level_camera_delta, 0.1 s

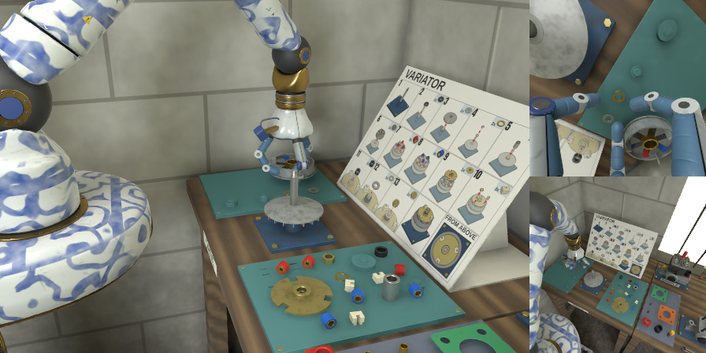R 50 405 941, 0 100 0, -33 0 94, 43, tips 0 -34 136, 23 14 133, -23 13 133. Base. Camera 1265, 0 40 92, 100 0 0

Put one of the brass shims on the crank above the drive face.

R500520503501500500492t500508497i498499500m502499499 B500500500
